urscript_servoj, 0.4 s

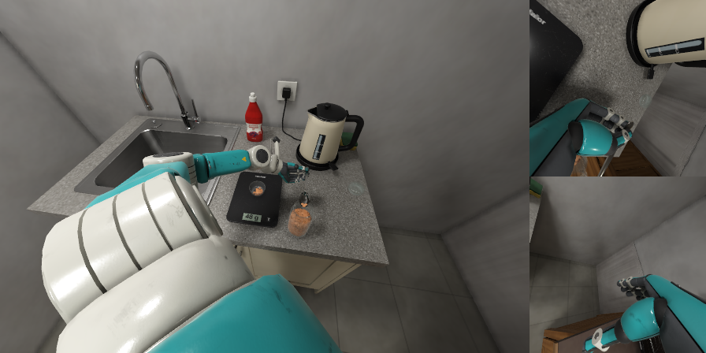R joints 93 57 -52 104 -108 103 -138, 358 -211 417, 0 0 -100, 100 -7 0, 63, tips 10 -8 81, 14 69 82, 3 70 83, -8 70 80, -19 69 68. L joints 3 60 -19 84 -72 28 -76, 376 276 152, 77 -64 2, -17 -18 97, 0, tips 10 -26 82, 14 -35 83, 2 -33 83, -8 -30 80, -17 -30 72. Torso joints 564. Head 54 49. Camera 67 63 542, 38 52 -76, 80 -59 0
servoj([1.6307, 1.0009, -0.9046, 1.8190, -1.8773, 1.7940, -2.4086]) # right
rq_move(0) # right
set_thumb([0.010, -0.008, 0.081]) # right
set_index([0.014, 0.069, 0.082]) # right
set_middle([0.003, 0.070, 0.083]) # right
set_ring([-0.008, 0.070, 0.080]) # right
set_little([-0.019, 0.069, 0.068]) # right
servoj([0.0560, 1.0496, -0.3240, 1.4681, -1.2572, 0.4925, -1.3282]) # left
rq_move(255) # left
set_thumb([0.010, -0.026, 0.082]) # left
set_index([0.014, -0.035, 0.083]) # left
set_middle([0.002, -0.033, 0.083]) # left
set_ring([-0.008, -0.030, 0.080]) # left
set_little([-0.017, -0.030, 0.072]) # left
set_torso([0.564])
set_head([0.9349, 0.8620])

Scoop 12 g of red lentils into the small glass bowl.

servoj([0.0192, 1.0689, -0.3056, 1.4644, -1.2346, 0.4781, -1.3035]) # left
set_thumb([0.009, -0.036, 0.078]) # left
set_index([0.013, -0.028, 0.080]) # left
set_middle([0.002, -0.029, 0.081]) # left
set_ring([-0.008, -0.027, 0.079]) # left
set_head([0.9326, 0.8620])
